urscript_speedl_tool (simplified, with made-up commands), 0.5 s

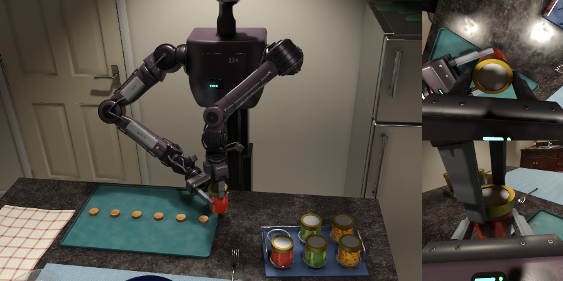R -17 998 1337, 64 21 -74, -76 1 -66, 63. L -17 956 1337, 0 100 1, 31 0 -95, 69. Base. Camera 1101, -2 49 87, 100 4 0

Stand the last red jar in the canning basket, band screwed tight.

right: speedl(in_tool([0.000, 0.000, 0.000, 0.00, 0.00, 0.00]), a=5)
right: rq_move(140)
left: speedl(in_tool([0.002, -0.001, 0.001, 0.00, -0.01, 2.02]), a=5)
left: rq_move(126)
set_base([0.000, 0.000, 0.000])
